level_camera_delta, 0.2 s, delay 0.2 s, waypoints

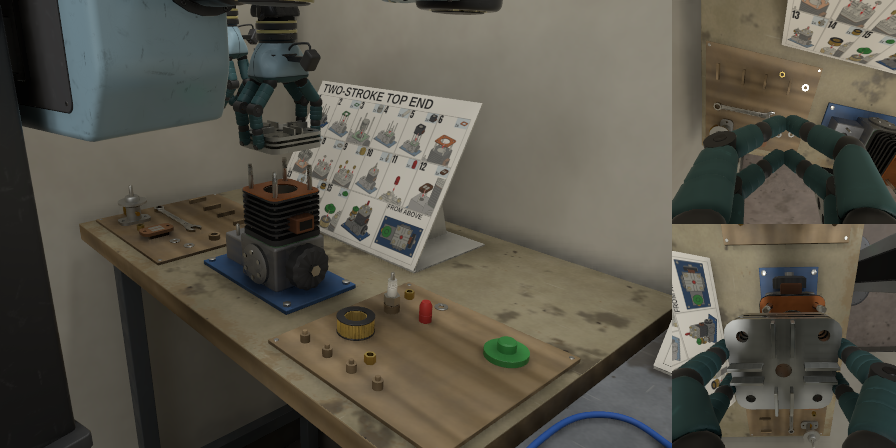R -84 182 900, 0 100 0, -76 0 -64, 86, tips 19 -51 131, 19 51 131, -19 51 131, -19 -51 131. L -204 168 1136, 0 100 0, 79 0 -61, 0, tips 19 8 129, 19 -5 128, -19 -6 128, -19 6 128. Base. Camera 412, 0 34 94, 100 0 0

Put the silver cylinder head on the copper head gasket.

R478509507501500501485t500517501i500473500m500473500r500528500 L501500499500500500500t500498499i500502498m500504498r500496498 B501500500
